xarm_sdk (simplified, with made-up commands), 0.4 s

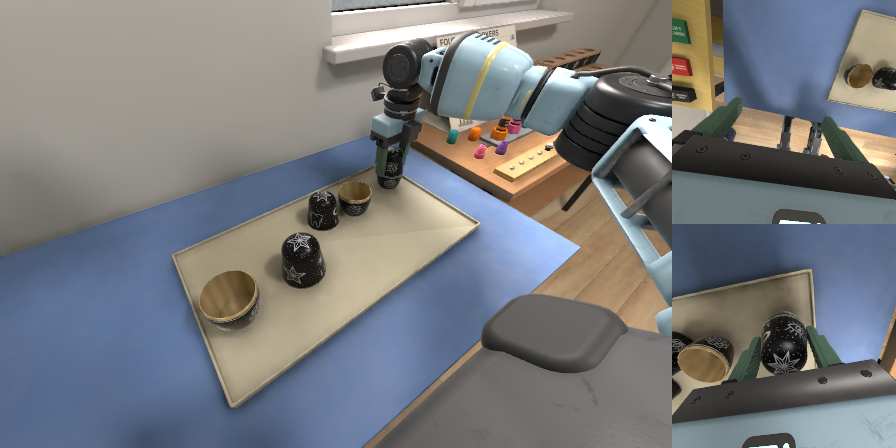R 626 -448 59, 0 0 -100, 9 -100 0, 60. L 444 222 325, 0 0 -100, 0 -100 0, 110. Base. Head -34 45. Camera 254 -45 397, 59 -39 -71, -56 -83 0
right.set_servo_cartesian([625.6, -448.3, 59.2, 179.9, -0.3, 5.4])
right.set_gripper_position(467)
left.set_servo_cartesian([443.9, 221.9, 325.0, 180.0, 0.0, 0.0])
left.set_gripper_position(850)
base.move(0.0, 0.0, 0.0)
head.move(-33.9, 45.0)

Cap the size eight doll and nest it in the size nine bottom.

right.set_servo_cartesian([623.8, -441.6, 90.3, 179.9, 0.1, 6.6])
right.set_gripper_position(373)
left.set_servo_cartesian([444.6, 221.4, 325.1, 180.0, 0.0, 0.0])
